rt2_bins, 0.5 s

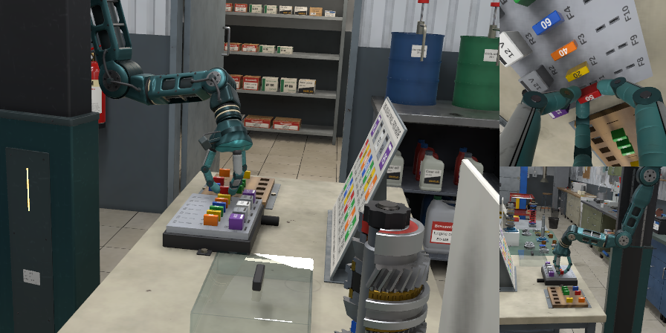R 21 -408 75, 0 -4 -100, 73 68 -2, 18, tips 0 -11 152, 25 15 151, -10 5 152. Base. Camera -1278 -896 480, 92 31 -25, 33 -94 5

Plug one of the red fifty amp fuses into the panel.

0 128 129 119 121 126 128 251 127 132 124 122 124 123 134 125 122 128 128 128
